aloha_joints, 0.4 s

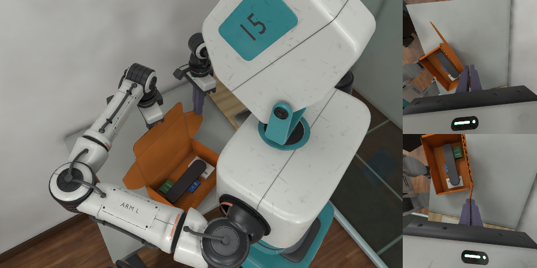R joints 78 47 -79 109 -91 87 -8, 428 -159 952, -2 17 -99, 93 -35 -8, 2. L joints 96 20 -89 96 88 -87 -37, 473 20 1023, 16 -7 -99, 90 -40 17, 5. Torso joints 404. Base. Camera -41 384 1847, 37 -43 -82, -80 -60 -4
[1.678, 0.342, -1.548, 1.682, 1.541, -1.513, -0.639, 0.04, 1.365, 0.817, -1.386, 1.897, -1.590, 1.514, -0.147, 0.02, 0.404, 0.000, 0.000, 0.000]

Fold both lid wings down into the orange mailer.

[1.705, 0.484, -1.508, 1.522, 1.590, -1.563, -0.940, 0.06, 1.359, 0.822, -1.387, 1.885, -1.585, 1.513, -0.148, 0.00, 0.404, 0.000, 0.000, 0.000]
